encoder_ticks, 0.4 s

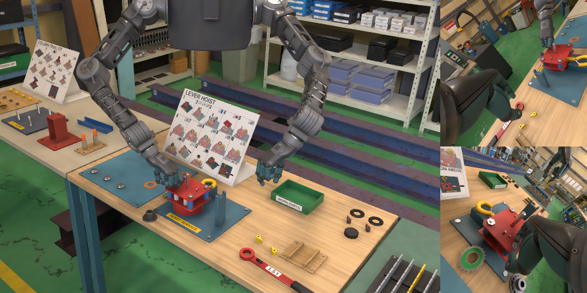R joints 32 42 -61 85 73 -41 -37, 497 -157 84, 0 0 -100, 45 89 0, 13, tips 17 27 107, 17 67 108, 6 43 73, -10 40 65. L joints 63 25 -68 48 98 -60 -63, 667 165 214, -1 0 -100, -32 95 1, 17, tips 15 -25 125, 15 -70 125, 6 -43 74, -10 -40 66. Torso joints 606. Base. Camera 1833 -68 947, -88 6 -46, 6 100 2
2413,2524,1350,3018,2877,1582,1622,13,17,27,107,17,67,108,6,43,73,-10,40,65,2759,2334,1272,2594,3165,1367,1335,17,15,-25,125,15,-70,125,6,-43,74,-10,-40,66,606,0,0,2048

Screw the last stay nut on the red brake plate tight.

2457,2486,1346,2932,3040,1466,1312,8,17,32,107,17,66,108,6,43,75,-10,40,65,2759,2334,1273,2594,3166,1366,1335,17,15,-25,125,15,-69,125,6,-44,74,-10,-40,66,606,0,0,2048
